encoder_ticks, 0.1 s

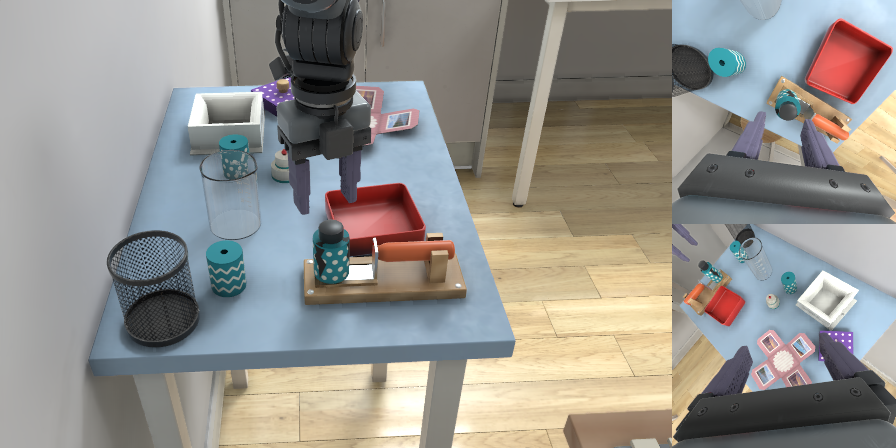R joints 29 36 -45 117 -67 -37 -98, 427 -43 239, 30 51 -80, 77 -63 -12, 94. L joints 51 61 -67 85 -76 -17 -142, 451 430 153, 0 0 -100, -94 -34 0, 50. Torso joints 685. Base. Camera 467 1075 612, -3 -79 -62, -100 5 -1
2375,2452,1541,3379,1285,1629,930,94,2626,2745,1283,3020,1187,1860,437,50,685,0,0,2048

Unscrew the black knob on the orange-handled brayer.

2376,2452,1541,3380,1283,1629,931,94,2634,2747,1270,3024,1192,1864,442,50,685,0,0,2048
